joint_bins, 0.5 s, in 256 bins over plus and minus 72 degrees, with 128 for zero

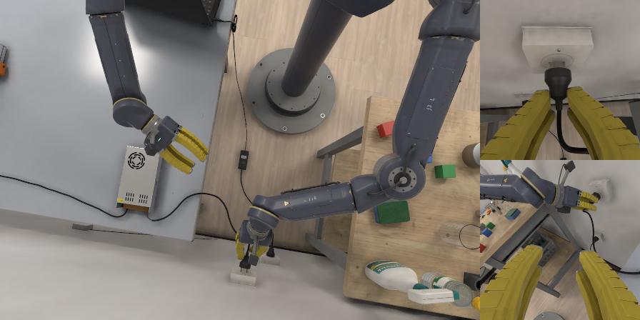R joints 92 28 -127 74 4 49 -91, 690 -35 210, 4 92 -38, 78 -27 -57, 48. L joints 72 26 -95 67 56 -67 -69, 838 252 70, 62 19 -76, 45 -88 15, 17. Camera 688 122 1122, -8 -7 -99, -59 81 0

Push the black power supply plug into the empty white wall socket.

128 128 128 128 128 128 128 108 128 127 128 125 128 130 126 0
